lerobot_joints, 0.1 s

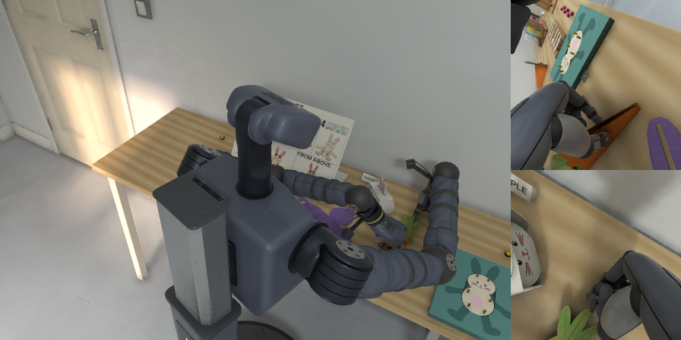R joints 61 20 -47 63 52 -86 21, 648 -146 17, -38 6 -92, 91 18 -37, 0, tips 21 44 80, 18 48 124, 6 44 74, -10 40 66, -23 39 60. L joints 54 3 -72 101 36 -72 -3, 443 -169 29, 33 5 -94, -14 99 0, 5, tips 15 -33 125, 15 -62 126, 6 -43 73, -10 -41 65, -21 -40 59. Torso joints 580. Base. Camera -394 -475 987, 53 57 -63, 73 -68 0
{"right_j1.pos": 60.9, "right_j2.pos": 19.6, "right_j3.pos": -46.9, "right_j4.pos": 63.0, "right_j5.pos": 51.5, "right_j6.pos": -85.8, "right_j7.pos": 21.1, "right_grip.pos": 0, "right_thumb_x.pos": 21.1, "right_thumb_y.pos": 44.3, "right_thumb_z.pos": 80.1, "right_index_x.pos": 17.7, "right_index_y.pos": 48.0, "right_index_z.pos": 124.5, "right_middle_x.pos": 6.0, "right_middle_y.pos": 44.0, "right_middle_z.pos": 74.1, "right_ring_x.pos": -10.4, "right_ring_y.pos": 40.0, "right_ring_z.pos": 65.7, "right_little_x.pos": -22.6, "right_little_y.pos": 38.7, "right_little_z.pos": 59.7, "left_j1.pos": 53.6, "left_j2.pos": 2.8, "left_j3.pos": -72.3, "left_j4.pos": 100.5, "left_j5.pos": 36.1, "left_j6.pos": -72.0, "left_j7.pos": -2.8, "left_grip.pos": 5, "left_thumb_x.pos": 15.5, "left_thumb_y.pos": -32.7, "left_thumb_z.pos": 124.9, "left_index_x.pos": 15.4, "left_index_y.pos": -61.6, "left_index_z.pos": 125.8, "left_middle_x.pos": 6.1, "left_middle_y.pos": -43.2, "left_middle_z.pos": 73.1, "left_ring_x.pos": -9.6, "left_ring_y.pos": -40.6, "left_ring_z.pos": 65.1, "left_little_x.pos": -20.9, "left_little_y.pos": -39.6, "left_little_z.pos": 58.7, "t1.pos": 579.8, "forward.pos": 0.0, "left.pos": 0.0, "turn_left.pos": 0.0}

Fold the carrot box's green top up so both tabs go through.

{"right_j1.pos": 59.4, "right_j2.pos": 21.3, "right_j3.pos": -46.6, "right_j4.pos": 67.2, "right_j5.pos": 51.6, "right_j6.pos": -87.0, "right_j7.pos": 22.8, "right_grip.pos": 0, "right_thumb_x.pos": 21.1, "right_thumb_y.pos": 44.1, "right_thumb_z.pos": 80.8, "right_index_x.pos": 17.7, "right_index_y.pos": 48.0, "right_index_z.pos": 124.5, "right_middle_x.pos": 6.0, "right_middle_y.pos": 44.0, "right_middle_z.pos": 74.0, "right_ring_x.pos": -10.4, "right_ring_y.pos": 40.0, "right_ring_z.pos": 65.7, "right_little_x.pos": -22.3, "right_little_y.pos": 38.6, "right_little_z.pos": 59.9, "left_j1.pos": 53.6, "left_j2.pos": 3.1, "left_j3.pos": -72.3, "left_j4.pos": 100.8, "left_j5.pos": 36.1, "left_j6.pos": -72.1, "left_j7.pos": -2.8, "left_grip.pos": 3, "left_thumb_x.pos": 15.3, "left_thumb_y.pos": -34.6, "left_thumb_z.pos": 124.2, "left_index_x.pos": 15.6, "left_index_y.pos": -59.2, "left_index_z.pos": 125.1, "left_middle_x.pos": 5.7, "left_middle_y.pos": -43.3, "left_middle_z.pos": 72.6, "left_ring_x.pos": -9.6, "left_ring_y.pos": -40.6, "left_ring_z.pos": 65.2, "left_little_x.pos": -20.6, "left_little_y.pos": -39.6, "left_little_z.pos": 58.8, "t1.pos": 579.7, "forward.pos": 0.0, "left.pos": 0.0, "turn_left.pos": 0.0}
